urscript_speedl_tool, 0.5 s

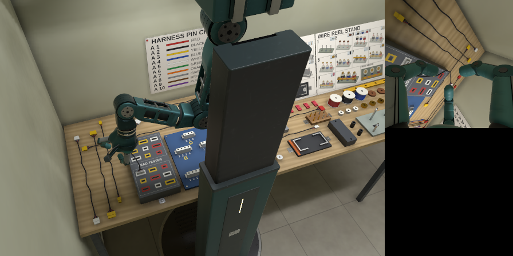R -259 964 754, -41 86 31, -41 -47 78, 42, tips 0 -29 137, 25 14 136, -25 14 136. Base. Camera 1924, 1 75 67, 100 -2 0

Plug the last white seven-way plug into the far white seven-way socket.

speedl(in_tool([0.027, 0.178, 0.066, -0.45, 0.29, -0.86]), a=5)
rq_move(181)
set_thumb([0.000, 0.000, 0.000])
set_index([0.000, 0.000, 0.000])
set_middle([0.000, 0.000, 0.000])
set_base([0.000, 0.000, 0.000])
